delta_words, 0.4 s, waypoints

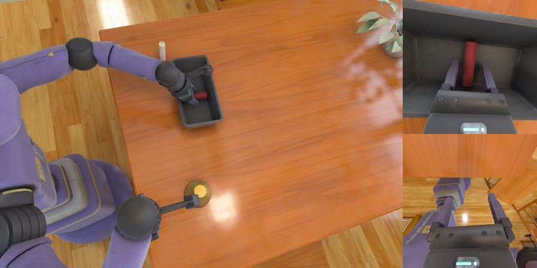R -57 593 1, 0 100 0, 42 0 -91, 68. L 55 752 393, 49 87 10, 20 0 -98, 42. Camera 777, 10 94 32, 99 -11 0

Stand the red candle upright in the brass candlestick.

R right 0 tipaway 0 L down 3
